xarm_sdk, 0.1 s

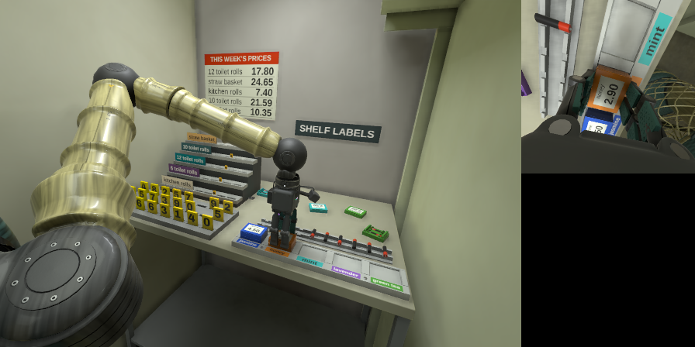R 330 -596 885, 0 0 -100, -78 63 0, 51. Camera -212 -368 1249, 92 -26 -30, -26 -96 4
arm.set_servo_cartesian([330.0, -596.5, 885.3, -179.9, 0.1, -128.7])
arm.set_gripper_position(387)

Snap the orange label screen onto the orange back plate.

arm.set_servo_cartesian([330.1, -596.7, 879.0, -179.9, -0.1, -128.8])
arm.set_gripper_position(315)
